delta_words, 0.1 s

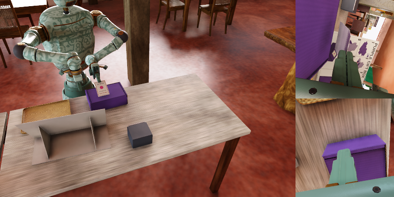R -422 853 1134, 2 100 -1, -40 1 92, 0. L -321 867 1239, 38 27 -89, 12 -96 -24, 0. Base. Camera 1020, 1 63 77, 100 -1 0

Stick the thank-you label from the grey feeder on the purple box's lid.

R right 0 L right 1 open 1 B500500500
